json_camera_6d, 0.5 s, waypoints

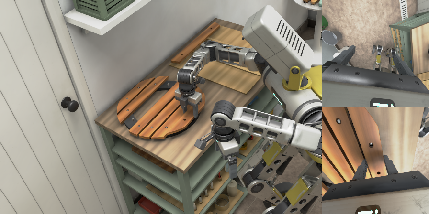R 131 24 1854, 14 72 68, 79 33 -51, 47. L 206 170 1322, 14 72 67, -26 -63 73, 110. Base. Camera 1349, -14 -72 -68
{"right": {"position": [0.131, 0.024, 1.854], "rotation": [0.594, -0.607, 0.529, 0.793, 0.328, -0.514], "gripper": 0.047}, "left": {"position": [0.206, 0.170, 1.322], "rotation": [-0.955, 0.279, -0.101, -0.262, -0.630, 0.731], "gripper": 0.110}, "base": [0.000, 0.000, 0.000]}

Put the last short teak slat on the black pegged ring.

{"right": {"position": [0.129, 0.025, 1.858], "rotation": [0.593, -0.606, 0.530, 0.793, 0.327, -0.514], "gripper": 0.037}, "left": {"position": [0.206, 0.170, 1.323], "rotation": [-0.955, 0.279, -0.101, -0.262, -0.630, 0.731], "gripper": 0.110}, "base": [0.000, 0.000, 0.000]}
